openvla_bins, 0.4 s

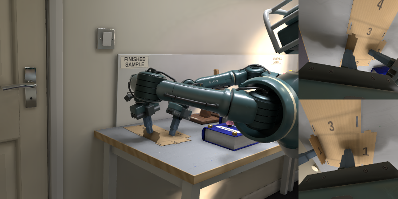R 97 142 1373, -32 94 -6, 69 28 67, 0. L 1 123 1307, 19 92 34, 80 -34 49, 0. Base. Camera 404, 5 -98 -19

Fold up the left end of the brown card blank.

128 128 128 128 128 128 1 142 141 141 146 134 103 1 128 128 128
